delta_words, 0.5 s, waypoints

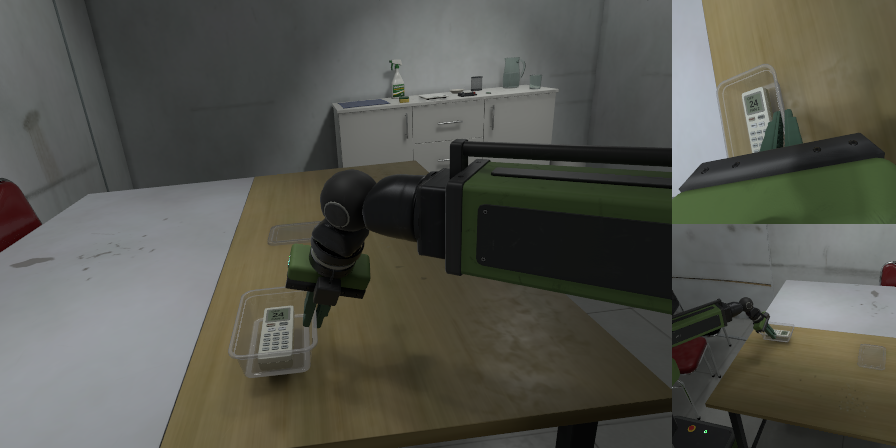R -69 390 602, -29 87 39, 96 28 7, 6. Camera 459, -3 36 93, 100 8 0

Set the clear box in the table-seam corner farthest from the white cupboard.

R left 11 near 14 ccw 1 close 6
